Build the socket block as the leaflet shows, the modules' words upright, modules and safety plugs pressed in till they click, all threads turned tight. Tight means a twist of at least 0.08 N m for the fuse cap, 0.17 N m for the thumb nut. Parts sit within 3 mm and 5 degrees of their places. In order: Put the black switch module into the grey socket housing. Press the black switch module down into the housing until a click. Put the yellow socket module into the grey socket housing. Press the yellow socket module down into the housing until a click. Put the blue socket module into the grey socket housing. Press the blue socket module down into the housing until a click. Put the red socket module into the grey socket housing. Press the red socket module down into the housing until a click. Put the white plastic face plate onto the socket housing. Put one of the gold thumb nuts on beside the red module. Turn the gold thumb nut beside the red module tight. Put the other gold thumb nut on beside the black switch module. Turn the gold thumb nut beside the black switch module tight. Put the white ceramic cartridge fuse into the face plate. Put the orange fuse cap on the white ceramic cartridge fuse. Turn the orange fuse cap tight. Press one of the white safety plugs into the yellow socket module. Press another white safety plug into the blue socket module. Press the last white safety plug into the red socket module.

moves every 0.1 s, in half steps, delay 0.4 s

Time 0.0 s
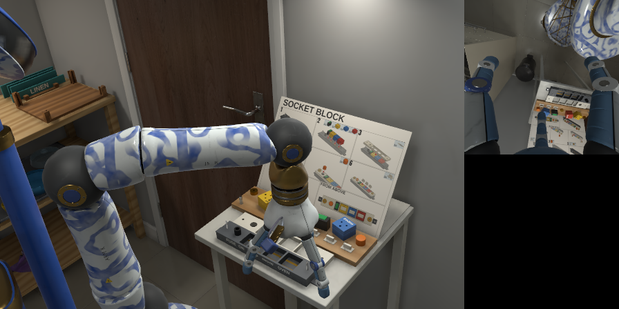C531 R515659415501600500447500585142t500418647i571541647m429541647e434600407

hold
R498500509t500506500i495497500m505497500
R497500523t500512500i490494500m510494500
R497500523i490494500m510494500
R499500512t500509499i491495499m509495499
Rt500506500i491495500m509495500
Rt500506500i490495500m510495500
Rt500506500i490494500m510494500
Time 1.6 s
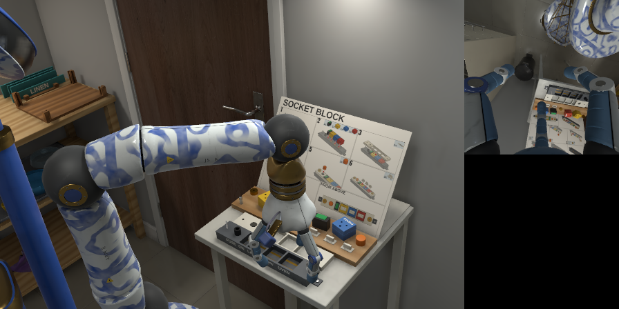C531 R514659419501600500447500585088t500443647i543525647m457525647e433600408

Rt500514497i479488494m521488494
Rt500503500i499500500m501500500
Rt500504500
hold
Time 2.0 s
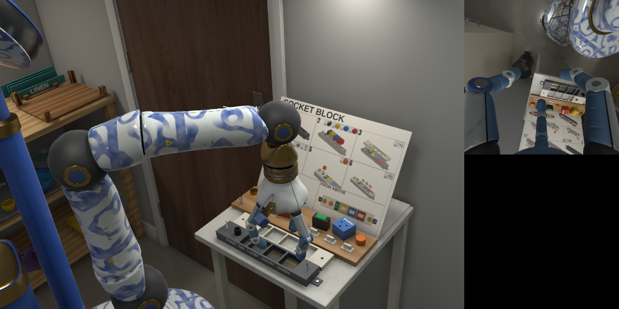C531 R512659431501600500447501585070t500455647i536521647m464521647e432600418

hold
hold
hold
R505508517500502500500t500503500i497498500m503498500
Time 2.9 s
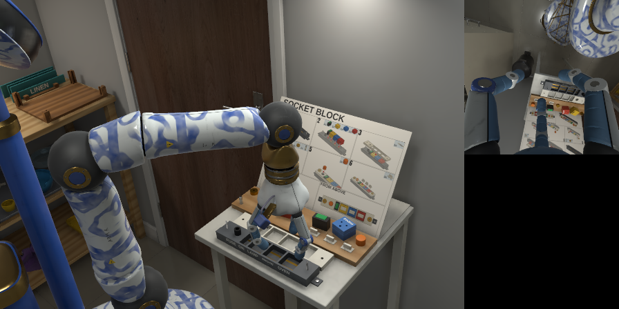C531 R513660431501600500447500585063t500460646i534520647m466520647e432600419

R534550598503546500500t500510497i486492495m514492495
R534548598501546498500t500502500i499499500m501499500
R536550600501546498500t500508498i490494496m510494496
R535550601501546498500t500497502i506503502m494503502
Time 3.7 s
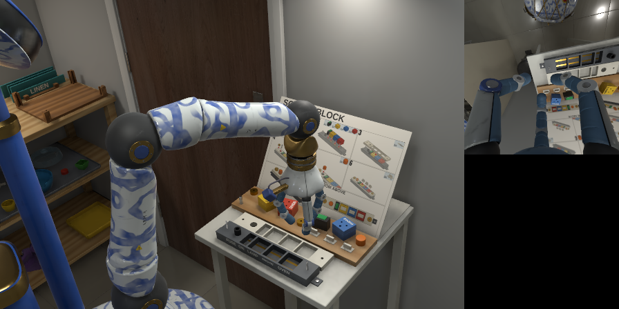C531 R526678467500600499493501600037t500472645i522513645m478513645e453601434

R536550600501546498500
R534550598501544498500
R534552598501538498500
R535556591501528498500
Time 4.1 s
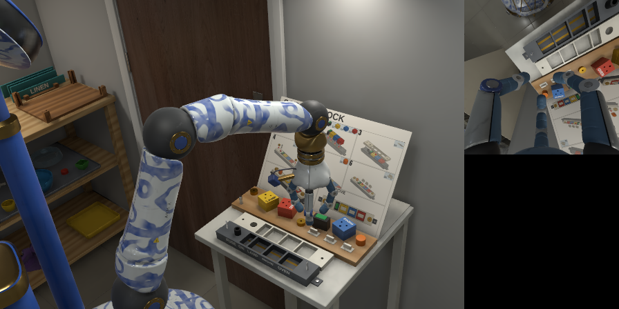C531 R532687485499600500523500597045t500469647i526515646m474515646e466607447

R527558569
R518558545504506498500
R508546522
R502532507501500498500
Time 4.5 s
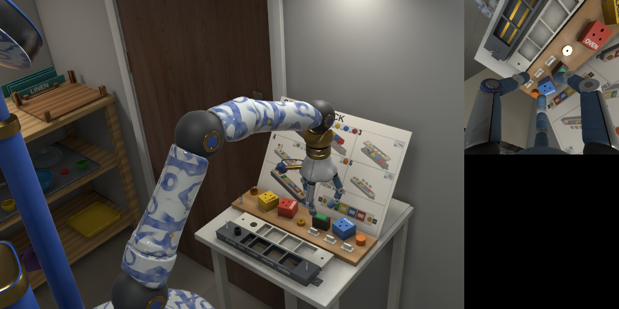C531 R540699509499600499555501584045t500469647i527515647m473515647e477618462

R502518501
R500510500
hold
R500502500
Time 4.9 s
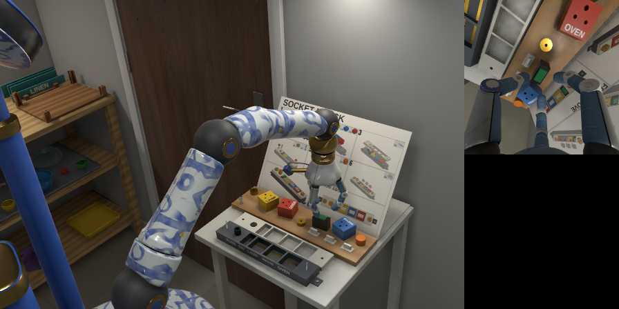C531 R544710519500600500561500580045t500469647i527515647m473515647e483627470

hold
hold
hold
R500514500
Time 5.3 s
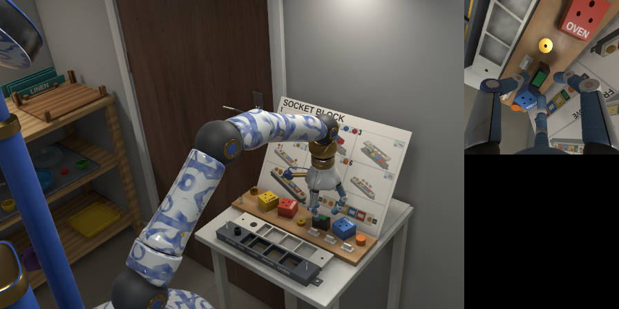C531 R544713520500600500560500580045t500469647i527515647m473515647e483628471

R500528500
R500528500
R500518500
hold
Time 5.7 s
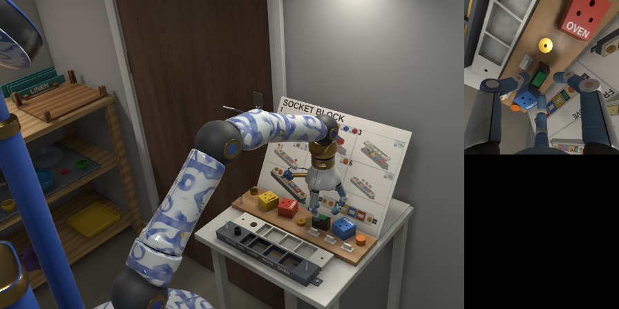C531 R544713520500600500560499580045t500469647i527515647m473515647e483628471

hold
Rt500503500i498499500m502499500
Rt500506500i496498500m504498500
hold
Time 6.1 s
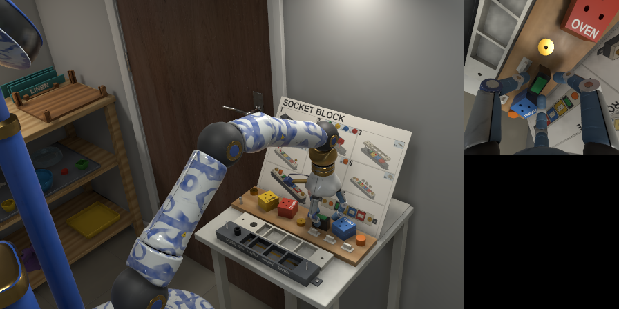C531 R544718520500600500560500580045t500469647i527515647m473515647e484629472

Rt500506500i496497500m504497500
Rt500506500i496497500m504497500
Rt500506500i496497500m504497500
Rt500502499i499499499m502499499
Rt500505497i495497497m506497497
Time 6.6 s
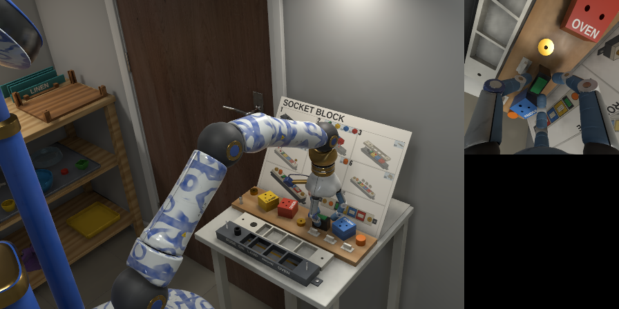C531 R544719520500600500560499580038t500474647i524514647m476514647e484629472

Rt500508496i491494495m509494495
Ri491494496
R500500500t500508497m506494497
Rt500509497i496495499m503494499
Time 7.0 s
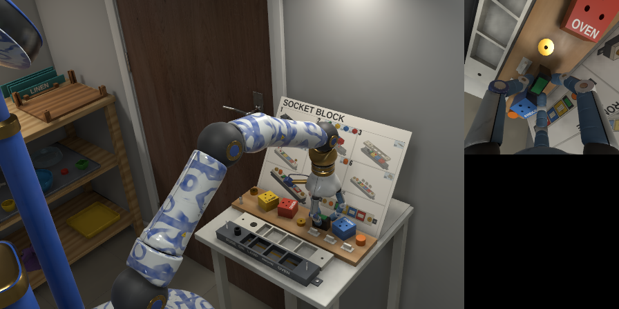C531 R544719520500600500560499580032t500477648i521513647m479513647e484629472

Rt500508497i497494499
Ri495495498m505495498
hold
R500496500
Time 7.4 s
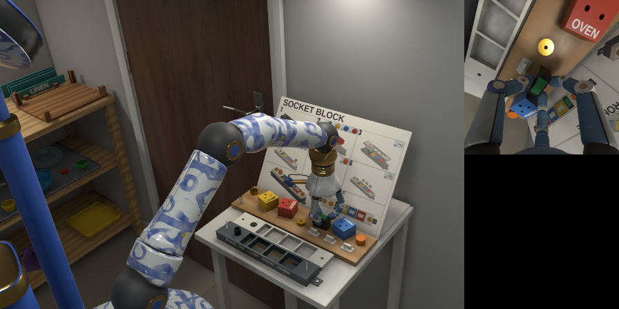C531 R544719520500600500560499580027t500478646i517512645m483512645e484629472

R497482500
R488466499500496500500
R458462492498478499500
R427468486498454499500
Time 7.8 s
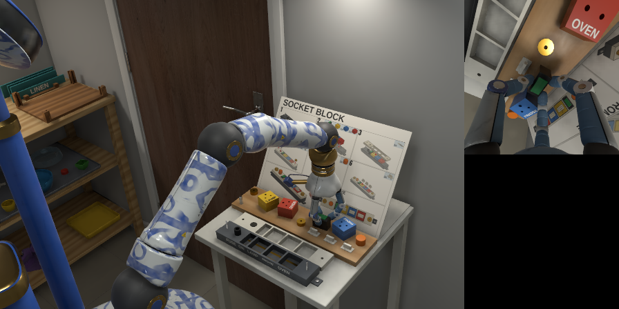C531 R544719520500600500560499580026t500478647i516512645m483512645e484630472

R405480481497426500500
R396490479496408499500
R394496480496398499500
R394496480494396501500
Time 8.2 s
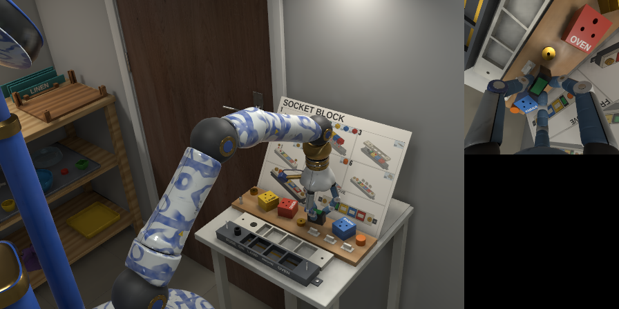C531 R539713519501600500551499586025t500478647i516512645m484512645e481625470

R396496479493396502500
R398498481493400502500
R410500482495424503500
R430502485496450502500
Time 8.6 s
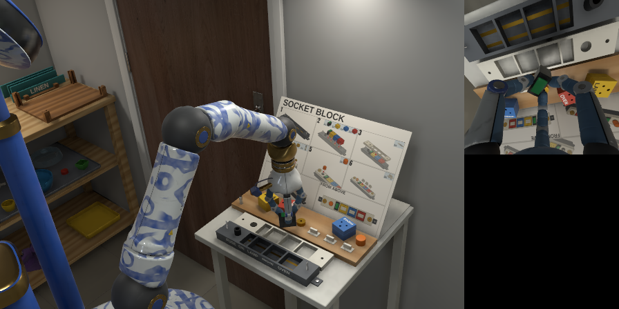C531 R517711515503600499487502599025t500478647i516512645m484512645e470614461

R452504490496474502500
R469504494499490502500i496494497m504494497
R485506496
R496504499
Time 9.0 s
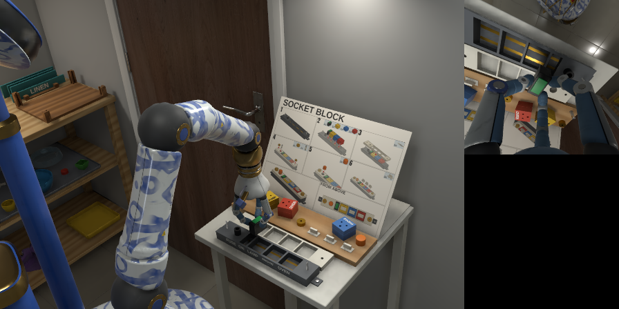C531 R499711511504600497434505575025t500478647i516512645m484512645e461607453

R499504502
hold
hold
hold
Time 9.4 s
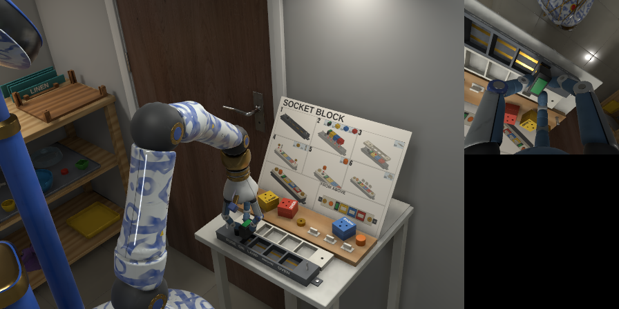C531 R492712510504600496426506567025t500478647i515512645m484511645e458606451

Ri498494498m503494498
hold
Ri496495498m504495498
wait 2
R500506500
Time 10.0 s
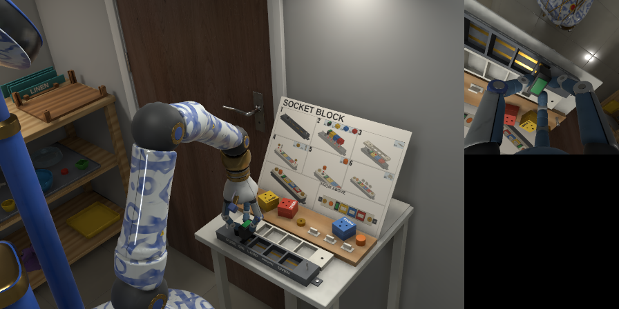C531 R492712510504600496426506567025t500477647i516511645m484511645e458606452

R500512500
R500514500
R500514500500500497500
R500512500
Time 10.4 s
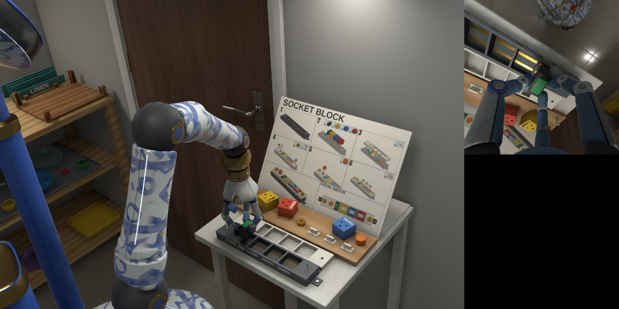C531 R492713510504600496426505567025t500477647i515511645m484511645e458606452

R500512500
R500512500
R500510500
R500506500
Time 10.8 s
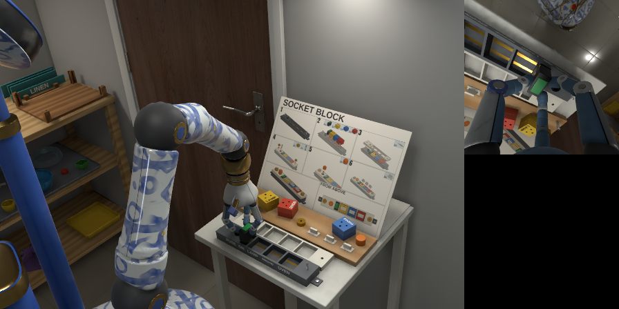C531 R492716510505600496426506567025t500477647i515511645m484511645e459606453

hold
hold
hold
Rt500507497i498496498m503496498
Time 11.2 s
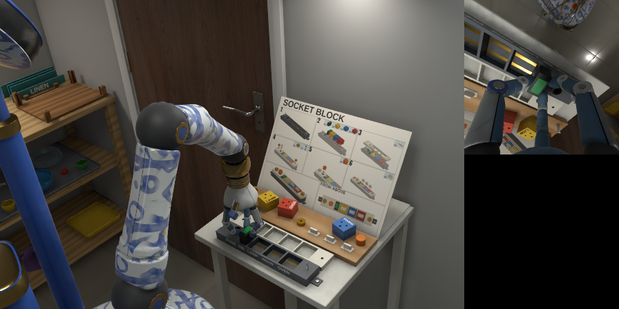C531 R492718510505600496426507567025t500477647i515511645m484511645e460607454

Rt500502499i502498500m498498500
Rt500497500i507501502m494501502
Rt500495500i508502502m492502502
Ri509502502m492502502
Rm494502501
Ri502501500m498501500
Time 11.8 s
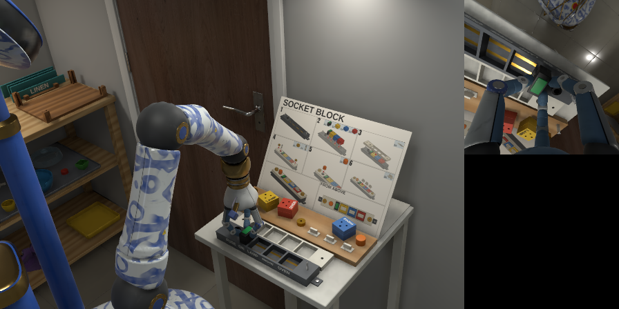C531 R492718510505600496426506567025t500477647i516512645m484512645e460607454

hold
R500494500i499500500
R500482500
R500476497503500502500
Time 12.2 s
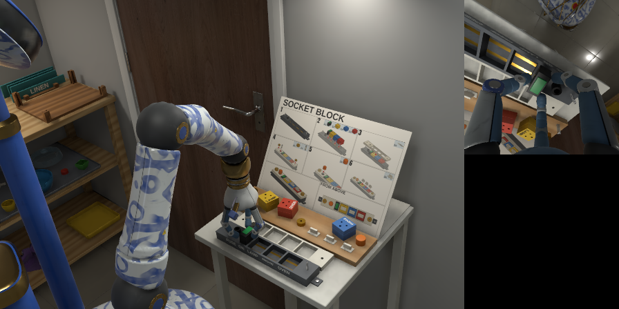C531 R492718510505600496426507567040t500472647i525514647m475514647e460607454

R504474495508500509500
R507480495508500509500
hold
hold
hold
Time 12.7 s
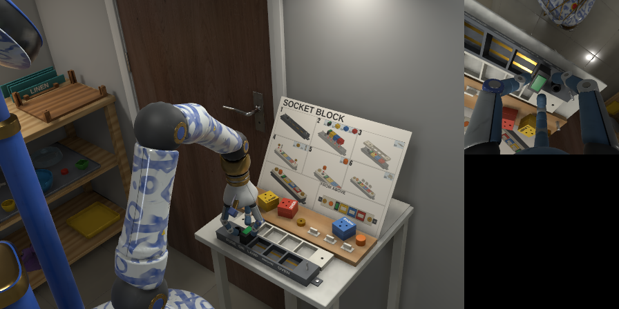C531 R491715510504600497426506567040t500472647i524514647m476514647e459606453

Rt500505500i495498500m504498500
hold
Rt500505500i495497500m504498500
Rt500505500i495497500m504497500
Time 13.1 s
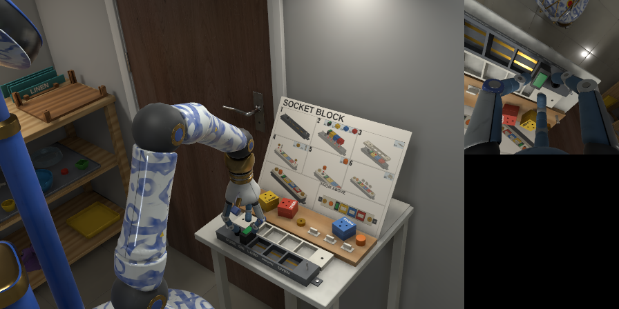C531 R492713509500600500426500567039t500472647i524514647m476514646e459605450

Rt500505500i496497500m504497500
Rt500505500i495497500m504498500
Rt500505500i495497500m504498500
Rt500505500i495497500m504498500
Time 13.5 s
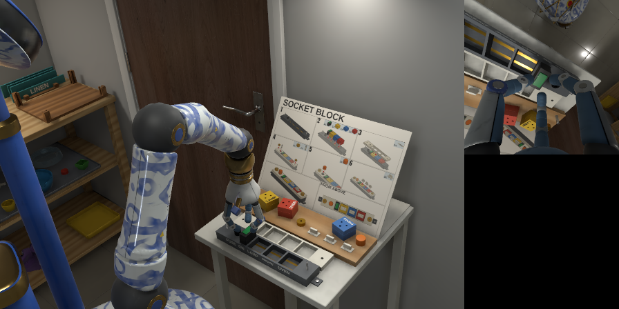C531 R492713509500600500426500567030t500477647i519511647m480512647e459606450

Rt500505500i495497500m504498500
Rt500505500i495497500m504497500
Rt500505500i495497500m504497500
Rt500505500i495497500m504497500
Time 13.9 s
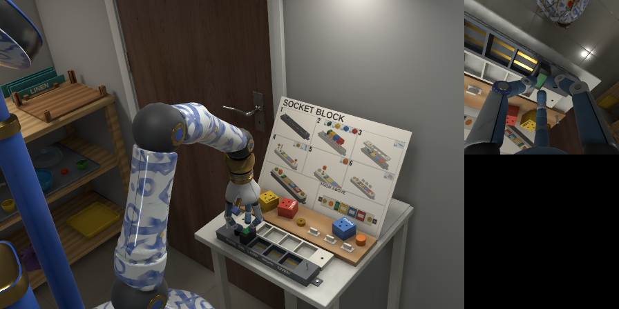C531 R492713509500600500426500567018t500483647i514508647m484509647e459606450

Rt500505500i495497500m505498500
Rt500505500i495497499m505498500
R500502500t500505500m505498500
R498510499i497498499m505497500
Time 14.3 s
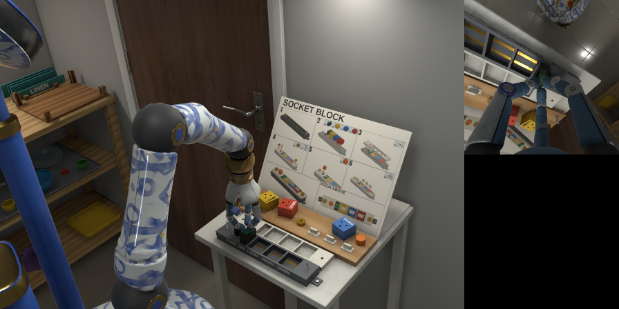C531 R492713509500600500426500567007t500490647i509505647m488506647e459606450

R498516499t500505497i493496496m505497497
R500518500t500505497m505497497
R501522498t500507496i491494495m507495495
R501522498t500511495i488492492m512493493e501504511
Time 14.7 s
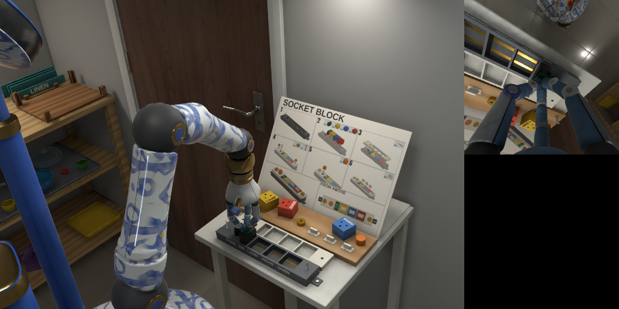C531 R492713509500600500426500567000t500493648i506504648m492505648e459606450

R501526498t500510495
R500530500
R498526499
hold
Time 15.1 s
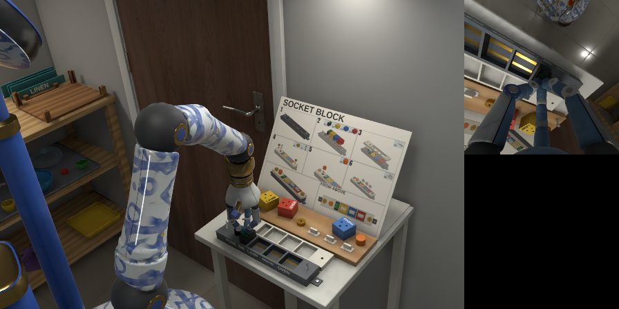C531 R492716509501600500426500567000t500494647i505504647m493504647e460606451

hold
R500510500i489492494m511493494
R500494503499502502500t500505497i493495496m507496496
R508484519500508500500t500497499i501499498m500500498
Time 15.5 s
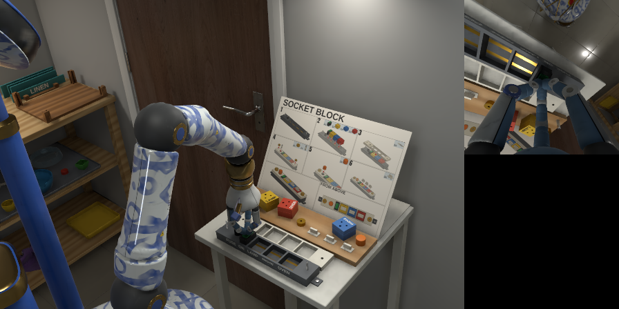C531 R492717509501600501426500567000t500495647i505504647m493504647e460606453

R517478539500520500500t500498499i501500499m500500499
R531482568500552500500t500493500i506503500m495503500
R541488591500586500500t500488500i510505500m491505500
R546494600500604500500t500484500i514508500m486508500
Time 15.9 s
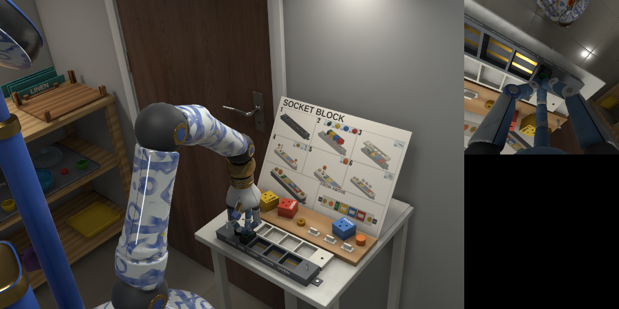C531 R492716510501600500427500568000t500494647i506504647m493504647e459606452

R546496600501604498500t500482500i517509500m484509500
R542496589501590498500t500482500i517510500m483510500
R533498574503568500500t500484500i516509500m485509500
R523502551503540500500
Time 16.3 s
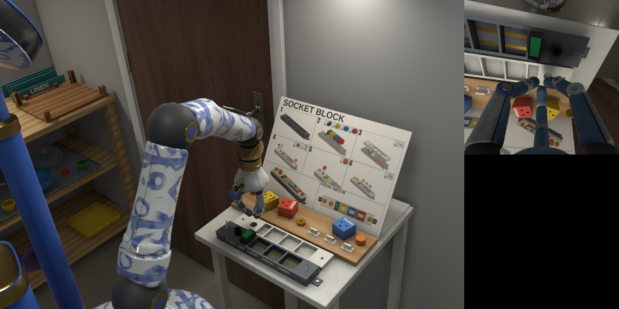C531 R499712525500600500464500593013t500484647i512507646m488507646e463611461

R515506532
R508506516i502501500
R503506505
hold
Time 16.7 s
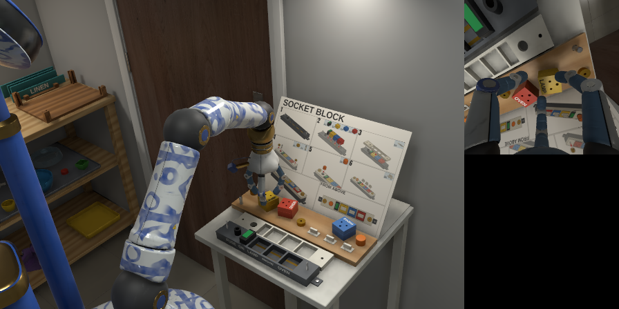C531 R507712542500600500521500598056t500463647i531518647m469518646e467622476

R500502500
hold
hold
hold
